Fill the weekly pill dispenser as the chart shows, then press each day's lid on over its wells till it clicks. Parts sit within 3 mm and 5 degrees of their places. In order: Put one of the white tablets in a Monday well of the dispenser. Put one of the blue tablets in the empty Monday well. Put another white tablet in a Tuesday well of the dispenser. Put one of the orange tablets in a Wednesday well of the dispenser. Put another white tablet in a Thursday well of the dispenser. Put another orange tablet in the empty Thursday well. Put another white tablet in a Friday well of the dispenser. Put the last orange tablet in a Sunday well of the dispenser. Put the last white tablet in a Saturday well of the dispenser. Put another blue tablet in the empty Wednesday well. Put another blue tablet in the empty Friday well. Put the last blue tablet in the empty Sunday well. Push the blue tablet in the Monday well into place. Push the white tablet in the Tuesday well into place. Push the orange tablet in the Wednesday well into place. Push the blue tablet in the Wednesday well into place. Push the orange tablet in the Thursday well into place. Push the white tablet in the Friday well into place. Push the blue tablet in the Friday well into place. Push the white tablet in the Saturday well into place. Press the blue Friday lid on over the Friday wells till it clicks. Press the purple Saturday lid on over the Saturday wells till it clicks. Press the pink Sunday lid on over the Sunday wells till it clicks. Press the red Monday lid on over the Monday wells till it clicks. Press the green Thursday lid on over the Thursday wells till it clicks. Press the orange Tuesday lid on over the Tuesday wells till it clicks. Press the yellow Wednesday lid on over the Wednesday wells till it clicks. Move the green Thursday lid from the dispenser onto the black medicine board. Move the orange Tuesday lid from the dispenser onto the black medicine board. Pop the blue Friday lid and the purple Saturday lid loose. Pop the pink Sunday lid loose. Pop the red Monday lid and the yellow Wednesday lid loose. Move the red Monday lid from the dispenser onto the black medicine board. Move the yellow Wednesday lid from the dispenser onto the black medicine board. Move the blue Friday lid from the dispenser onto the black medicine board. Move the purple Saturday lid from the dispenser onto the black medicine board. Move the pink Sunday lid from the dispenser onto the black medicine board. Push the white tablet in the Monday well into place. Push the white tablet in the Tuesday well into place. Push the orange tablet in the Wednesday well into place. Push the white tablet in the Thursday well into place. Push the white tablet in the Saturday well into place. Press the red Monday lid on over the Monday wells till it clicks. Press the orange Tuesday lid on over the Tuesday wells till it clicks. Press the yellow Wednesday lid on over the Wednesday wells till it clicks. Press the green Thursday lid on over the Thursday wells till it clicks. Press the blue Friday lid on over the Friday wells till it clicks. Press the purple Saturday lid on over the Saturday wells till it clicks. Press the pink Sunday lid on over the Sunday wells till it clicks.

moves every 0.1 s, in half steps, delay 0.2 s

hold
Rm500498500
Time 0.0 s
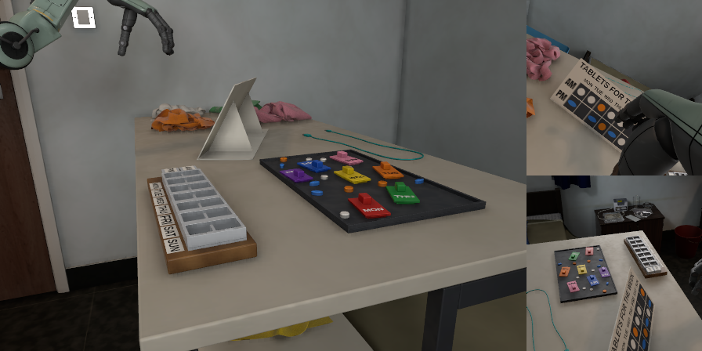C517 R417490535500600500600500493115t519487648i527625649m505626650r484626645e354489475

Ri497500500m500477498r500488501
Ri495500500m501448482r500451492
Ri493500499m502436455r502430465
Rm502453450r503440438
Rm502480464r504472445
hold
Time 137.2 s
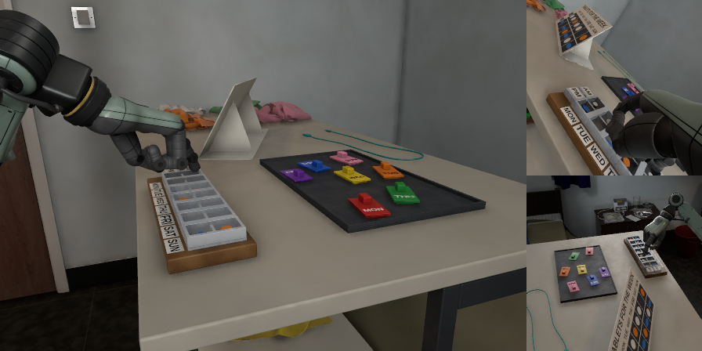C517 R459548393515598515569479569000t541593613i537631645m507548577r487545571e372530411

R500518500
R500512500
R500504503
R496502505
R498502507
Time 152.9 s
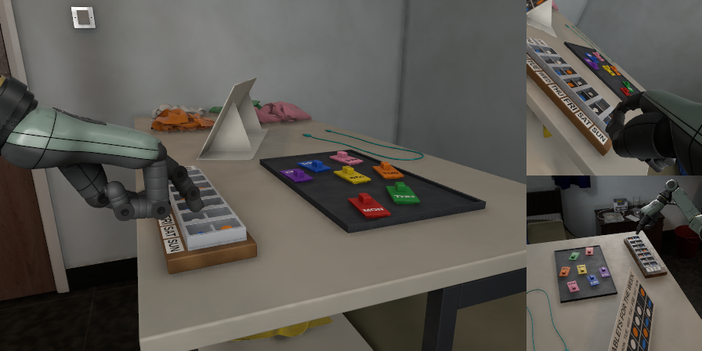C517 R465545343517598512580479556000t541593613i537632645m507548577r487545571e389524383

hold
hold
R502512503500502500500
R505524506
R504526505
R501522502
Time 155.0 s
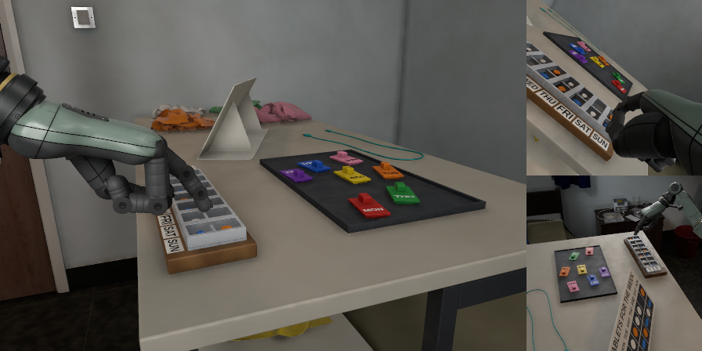C517 R466543351516599507590483540000t541593613i537632645m507548577r487545571e385527393

R545460581495506514500
R542466576496506511500
R536474566497506510500
R526488550498504507500
R519498534498502504500
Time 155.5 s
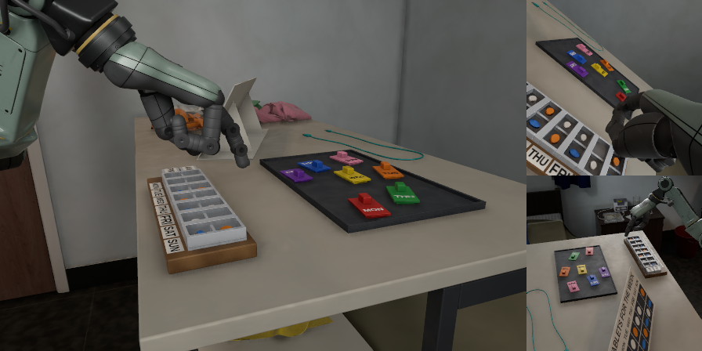C517 R478532374502600501594498535000t541593613i537632645m507548577r487545571e393526397

R509502518
hold
R500500500
hold
hold
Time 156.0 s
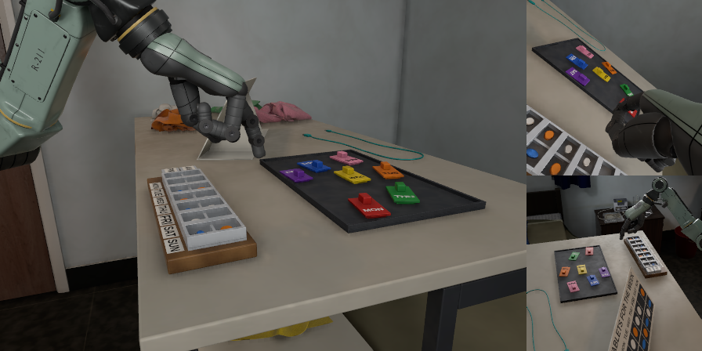C517 R481532379500600500594500534000t541593613i537632645m507548577r487545571e394526398

Rt499492509i497499500m500500501
Rt496467528i491498502m501501504r500501502
Rt489434537i489495503m501501506r500501505
Rt485416527i490494503m501503510r500501505
Rt482426508i491495502m500503508r500501505
Rt488454496r500502505
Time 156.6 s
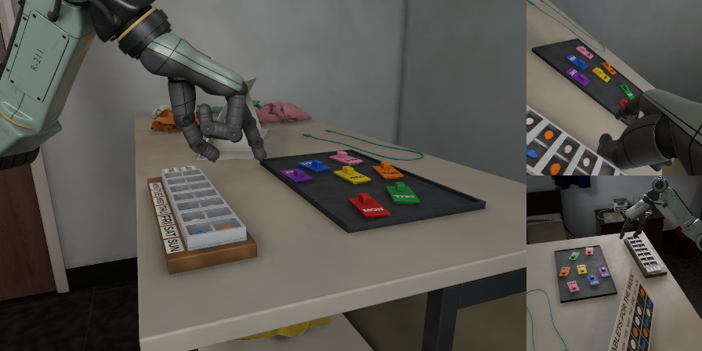C517 R481532378501600500594500534051t529519653i525627648m508550586r487546575e394526398

Rt493479495m500502503
hold
hold
R512492519500512500500t500504501i499496501
R527486538500524500500t500509502i499490502
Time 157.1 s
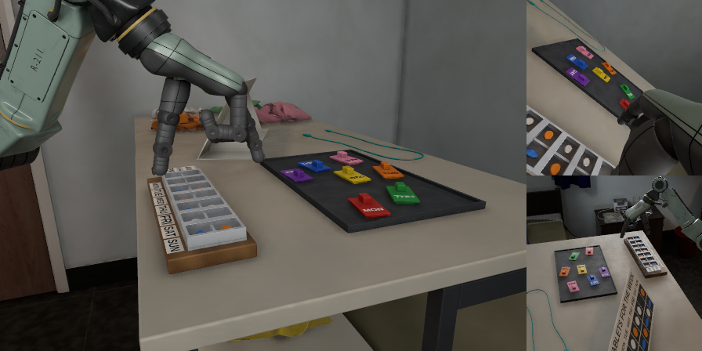C517 R481532378501600500594500534083t519487647i520625648m508553590r487548580e394526398

R535490551500532500500t500512501i500487501
R537496557500536500500t500512501i500487501
R538500559500536500500t500510500i500489500
R540502558500536500500t500510500i500490500
R540504558500536500500t500510500i500489500
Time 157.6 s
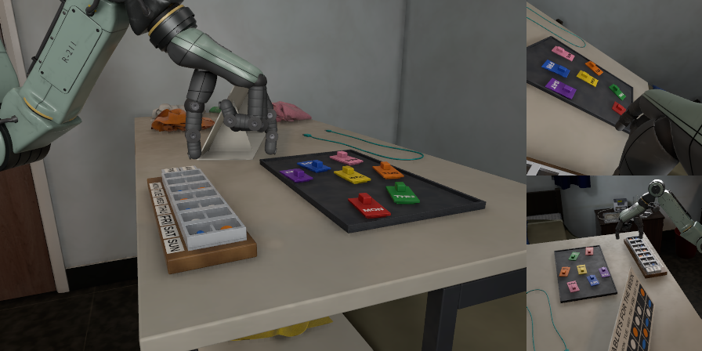C517 R490530392500600500600500504059t519502649i519608650m508553590r487548580e396527405

R540506558499536498500t500510500i500489500
R538508559500536497500t500509500i500489500
R538508559500536497500t500509500i500489500
R540508558500536500500t500509500i500489500
R540508558500536500500t500509500i500495500
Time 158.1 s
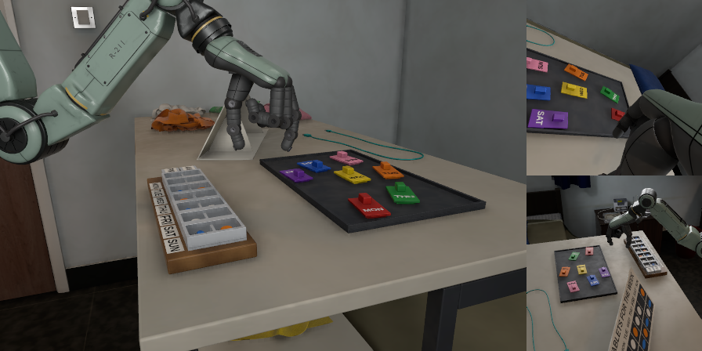C517 R501532408500600500595500470036t519517649i520591650m508553590r487548580e401525413

R540510558499536498500t500510500i500495500
R540512558500536500500t500500499
R538512559500536500500t500503499i501491499m500500498r500501498
R539512556500536500500t500502500i500498500m500500499r500501500
R539514556500534500500t500504500
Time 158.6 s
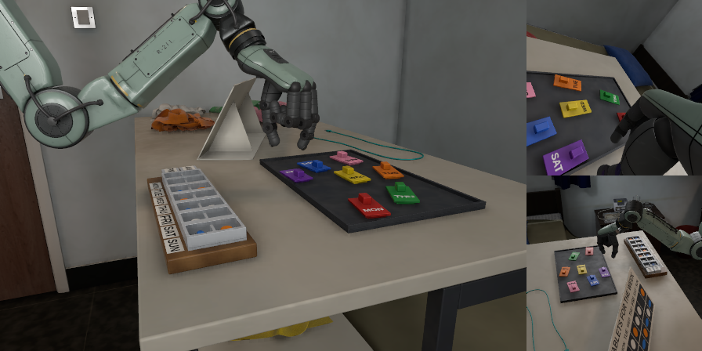C517 R513535426500600500577500436021t519526648i520580650m508553589r487549579e413520423

R539514556502534499500t500504500m500500501r500500501
R537516557500536497500i500497499
R536518556499536498500t500501500i500501500
R530518545500530500500t500501500i500501500
R522516531500522500500
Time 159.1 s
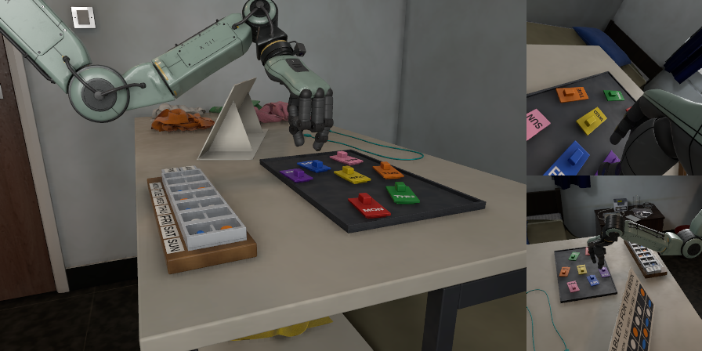C517 R523539439500600499553499415017t520530649i520580650m508552589r487549580e426510435

R511510517502512499500
hold
hold
hold
R503516500500498500500
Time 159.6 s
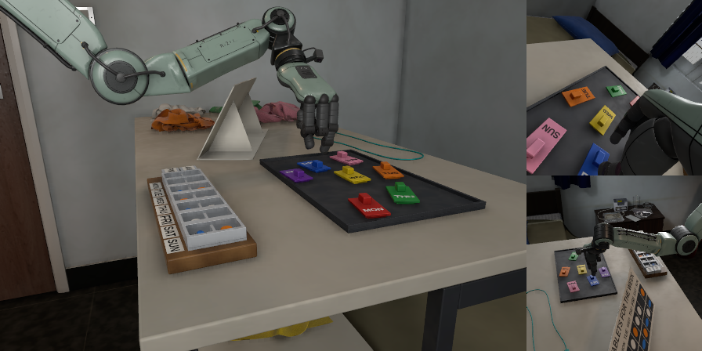C517 R526542444500600500544500410017t520531649i520581650m508553590r487549580e431506438

R504530499
R502534499
R500528500
R500518500
R500510500
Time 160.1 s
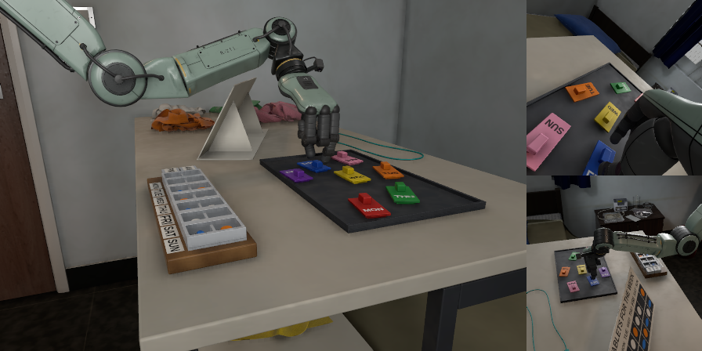C517 R526548444500600500545500410017t520531649i520581650m508553590r487549580e430507438

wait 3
Rt500501500i500499500
Rt500504500i500496500
hold
Rt500504500i501495500
Rt500504500i501495500
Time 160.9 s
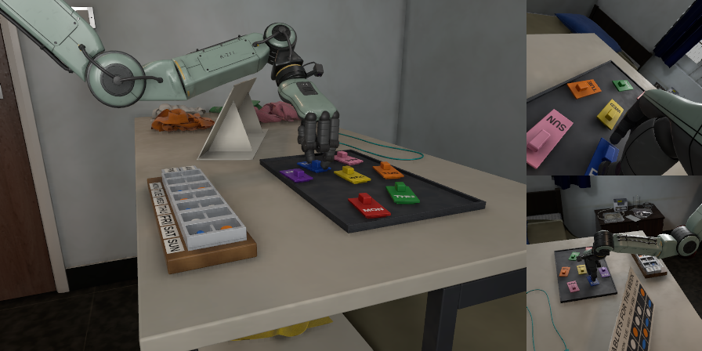C517 R526550444500600500545500411013t520533649i520579650m508553589r487549580e430507437

Rt500504500i501495500
Rt500504500i499500500
Rt500503499i500496499
Rt500505498i501493498m500500497r500500498
R500490500t500505498i501492498m500499496r500500496
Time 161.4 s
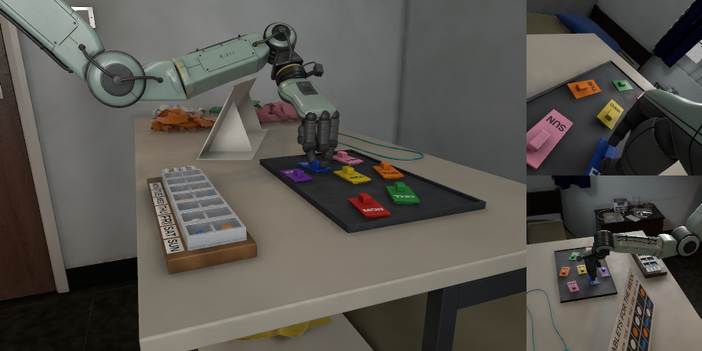C517 R526549444500600500545500411008t520537649i521576650m508553590r487549580e430507437

R498478497501498502500t500508498i501491498
R485472481500486500500t501509498i501491498m500500496r500500496
R472472464500472500500t501510498i501491498m500500496r500500497
R462476451500466500500t501512497i502490497m500500496r500500497
R461478447500464500500t501513497i502488496m500500496r500501497
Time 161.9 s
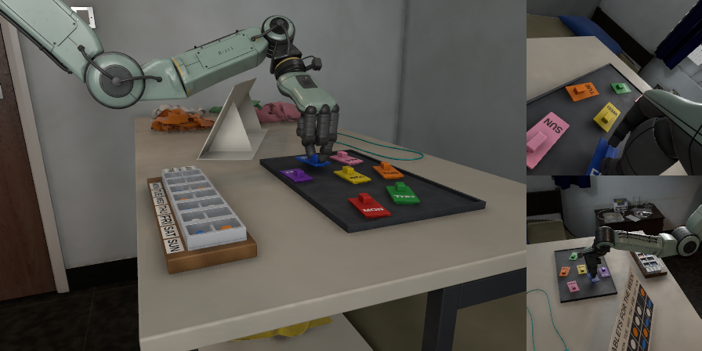C517 R523544440500600500554500416007t519537648i521573650m508552584r487549574e425511434

R460484445498464501500t501514497i502487496r500501497
R460486445498466501500t502515496i502486495m500501497r500501497
R460488445500464500500
R460488445500464500500t502516495i502485495m500501497r499501498
R459488444500466500500
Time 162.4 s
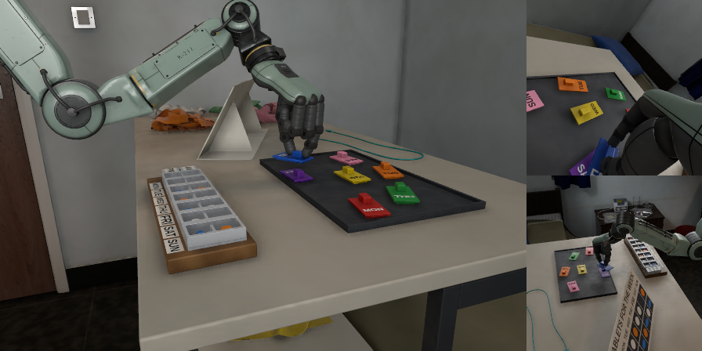C517 R513540426500600500577500436007t519538649i521573650m508553579r487550570e410521422

R459490444500466500500
R460492445500464500500t502515496m500500499r500501499
R460492445501464502500
R459492444501464502500
R459492444498464501500
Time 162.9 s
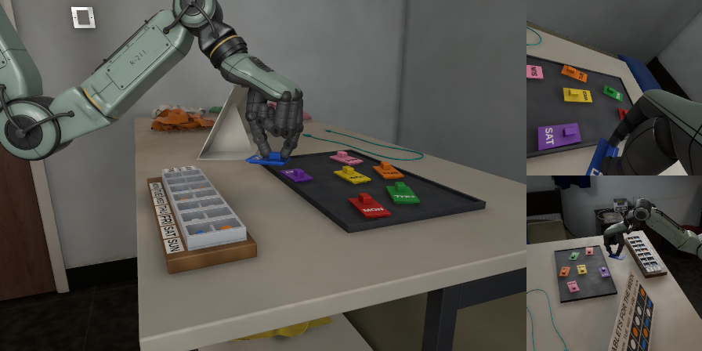C517 R501537411501600500594500467007t519538648i521573650m508554576r486551568e398526413

R459494444498464501500
R459496444500466500500
R459498444500466500500
R460498445500464500500
R460502445501464502500
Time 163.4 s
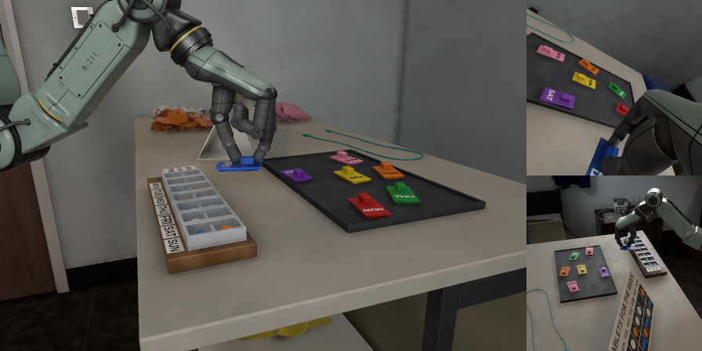C517 R490535396501600500600499500007t519538649i521573650m508554576r486552568e391528407

R461506447500466503500
R467508455498472501500
R474510467498478501500
R486508483501488502500
R496502495501496502500
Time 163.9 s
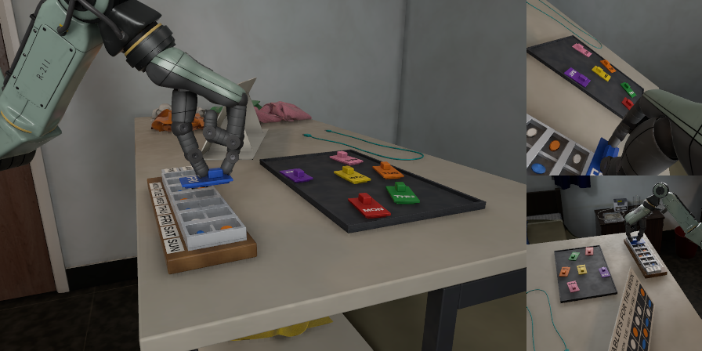C517 R479536382501600500595499531007t519538649i521573650m508554576r486552568e390528401

hold
hold
R504516502498506501500
R504530502498510501500
R501528502498508501500
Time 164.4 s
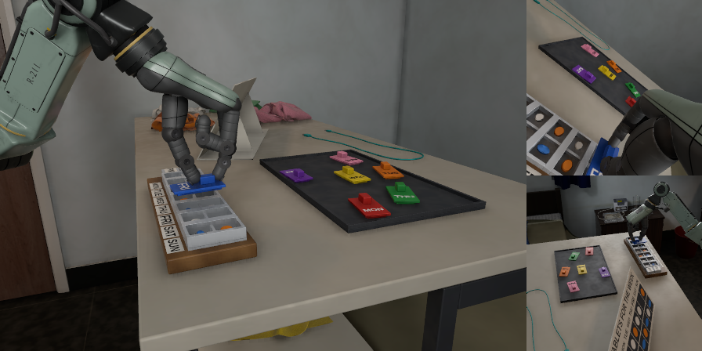C517 R479538381500600500594500533007t519538649i521573650m508554576r486552568e389528401

R500518503
R500512500
R500510500
R500514500
R500520500
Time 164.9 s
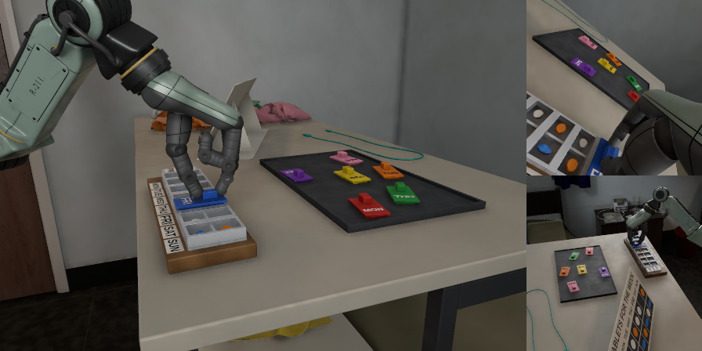C517 R479543381499600500596501529007t519538649i521573650m508554576r486552568e387528403

R500524500
R498526501
R500528500
R500526500
R498518501
R498510501
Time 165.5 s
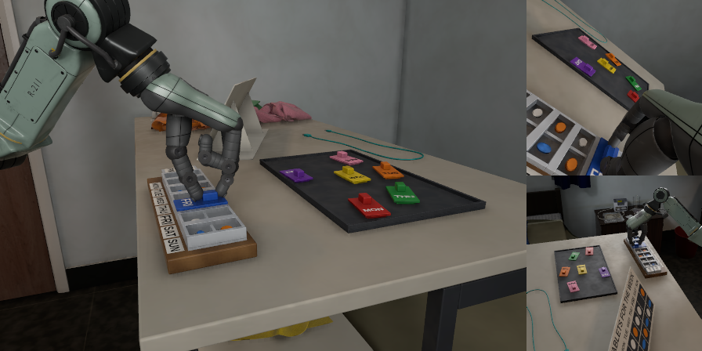C517 R479543381500600499596500529007t519538649i521573650m508554576r486552568e387528403

R498502501
R498496501
hold
R500496500
hold
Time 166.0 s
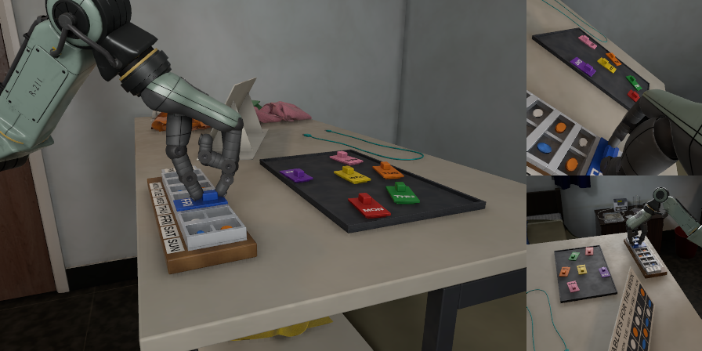C517 R479543381499600500596501529007t519537649i521573650m508554576r486552568e387529403

hold
Rt501508498i501492498
R498498501t500501500i500500501
Rt500499500i500501500
R500498500
R500490500t500499500i500500499
R502480503500502500500t500499500i500501500
R512476516500514500500t500495500i499505500m500500501r500500501
R523478530500530500500i499506500m500498504r500498505
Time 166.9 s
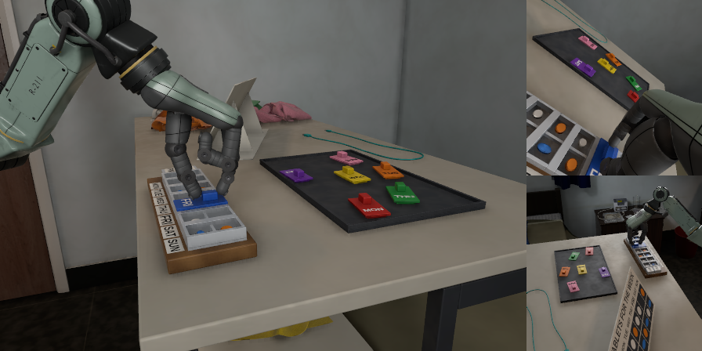C517 R479540381500600499596500529010t519536649i521575650m508554576r486552568e388528403

R527484538500536500500m500499509r500497508
R529492541500536500500m500500506r500497508
R531494539500536500500m500500504r500499506
R531496539500536497500m500500503r500500504
R530498542500536497500
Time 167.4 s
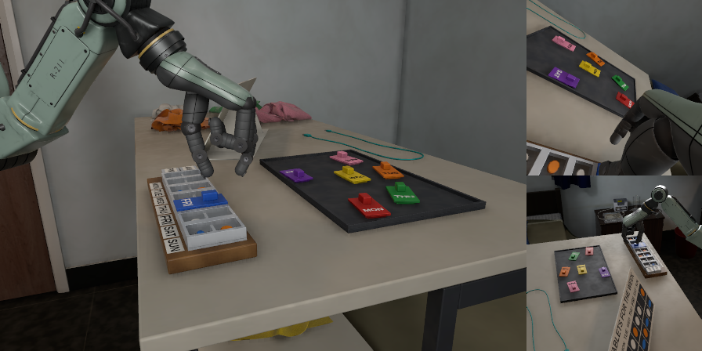C517 R486537390499600500600501501017t519531649i520581650m508552584r486548576e389528407

R530500542500536500500m500500503
R529500541500536500500m499500503
R529500541500536500500
R531500539500536500500m500501502
R532502541499536498500
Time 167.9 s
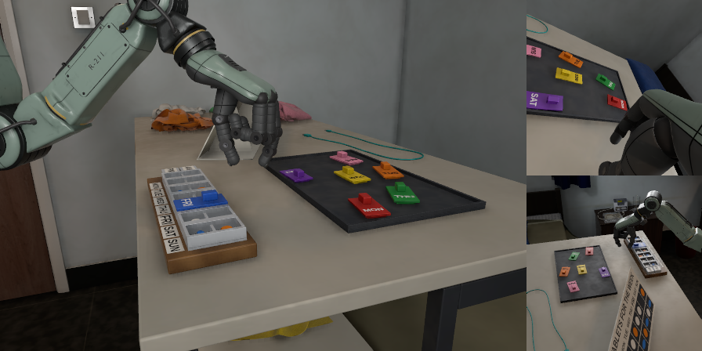C517 R495536402499600500593501463017t519531649i520581650m508552588r486549579e395527412

R530502542499536498500
R529504541500536500500
R531504539500534500500
R532504541500534500500
R531506539500536500500
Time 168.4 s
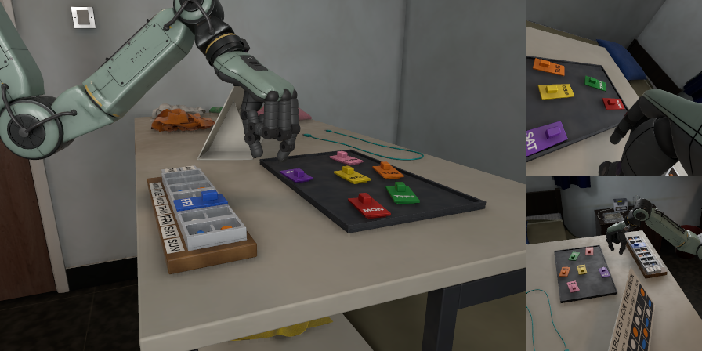C517 R503537412500600500577500436017t519531649i520581650m508553589r486549579e405524419

R529508541500536500500
R529510541500536500500
R529510538500536500500
R526514533500532500500
R519514528500526500500
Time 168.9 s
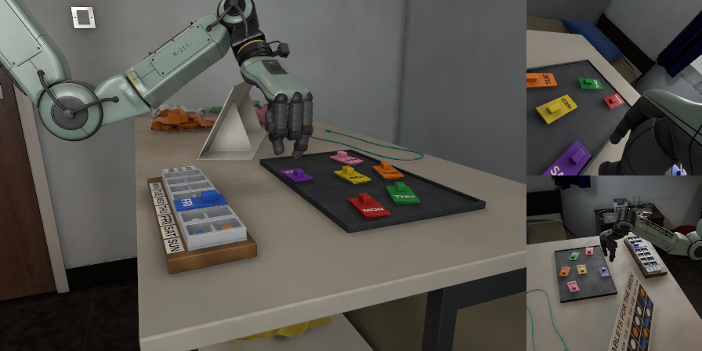C517 R512540424500600500547500412017t519531649i520581650m508553589r486549579e418517427

R511508514500516500500
R504502505502504499500
hold
hold
R500516500
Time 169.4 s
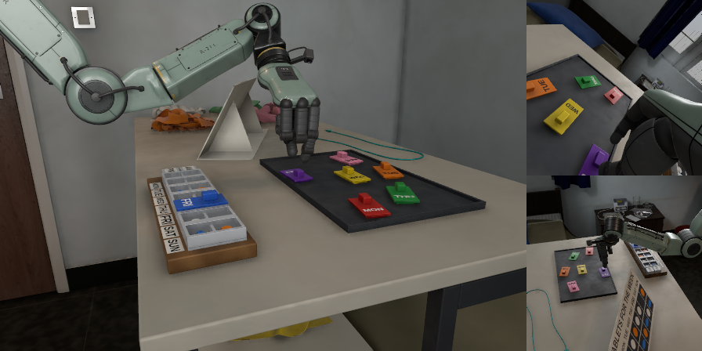C517 R515542428500600500535500406017t519531649i520581650m508553589r486549579e423513430

R501532502
R501534502
R498526501
R497518500
R500512500
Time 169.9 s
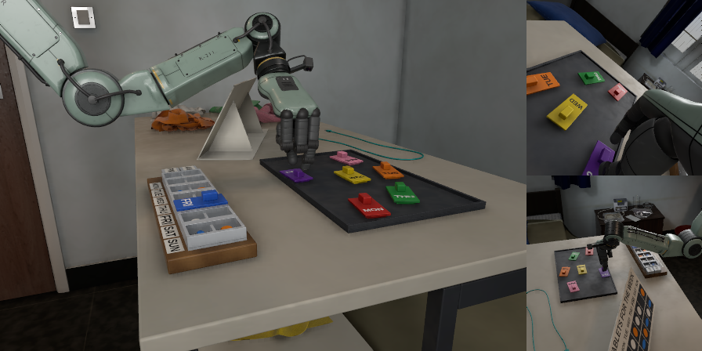C517 R515548428500600500536500407017t519531649i520581650m508553589r486549579e421515430

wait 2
Rt501500500
hold
Rt501502500i500498500
Rt500505500i500495500
Rt500505500i500495500
